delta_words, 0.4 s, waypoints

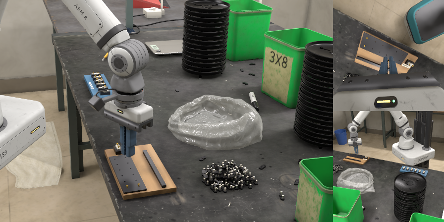R -71 560 1000, 0 100 0, -75 0 66, 4. Camera 1385, 1 42 91, 100 -3 0

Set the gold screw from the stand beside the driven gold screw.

R left 20 up 31 away 81 ccw 31 open 1
